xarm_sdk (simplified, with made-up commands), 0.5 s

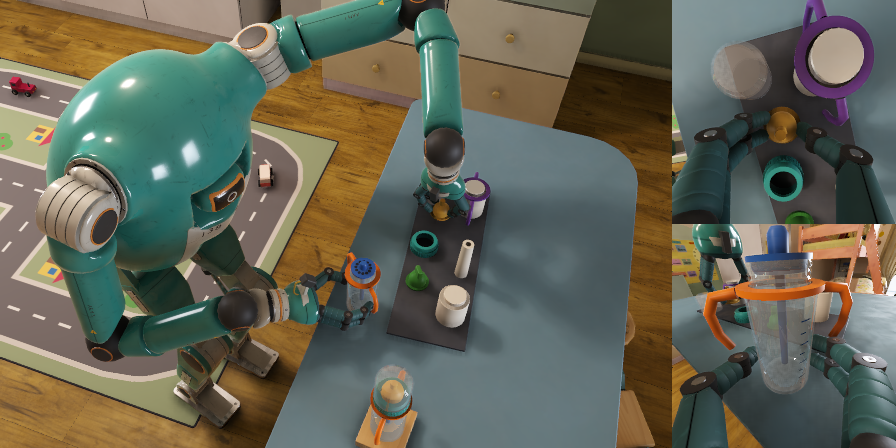R 454 6 839, 63 75 -22, 76 -65 1, 53, tips 0 -35 146, 12 35 147, -12 34 147. L 496 277 853, -1 27 -96, 100 -1 -1, 28, tips 0 21 145, 12 -23 147, -12 -25 147. Base. Camera 784 -602 1893, -34 54 -77, 84 54 0
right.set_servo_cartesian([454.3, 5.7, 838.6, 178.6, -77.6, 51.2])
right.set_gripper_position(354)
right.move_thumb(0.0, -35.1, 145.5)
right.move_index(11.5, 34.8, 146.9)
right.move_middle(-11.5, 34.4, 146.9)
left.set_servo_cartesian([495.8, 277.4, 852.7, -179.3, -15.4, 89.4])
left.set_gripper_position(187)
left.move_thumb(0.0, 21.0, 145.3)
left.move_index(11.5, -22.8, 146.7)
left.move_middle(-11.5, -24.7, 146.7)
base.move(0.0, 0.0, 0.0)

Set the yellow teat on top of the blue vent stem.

right.set_servo_cartesian([454.2, 5.8, 838.5, 178.7, -77.6, 51.1])
right.set_gripper_position(254)
right.move_thumb(0.0, -23.7, 143.4)
right.move_index(11.5, 24.7, 145.4)
right.move_middle(-11.5, 25.3, 145.6)
left.set_servo_cartesian([496.2, 275.7, 862.6, -179.3, -15.4, 89.4])
left.set_gripper_position(86)
left.move_thumb(0.0, 16.5, 144.0)
left.move_index(11.5, -16.5, 145.0)
left.move_middle(-11.5, -20.9, 145.6)
base.move(0.0, 0.1, 0.0)
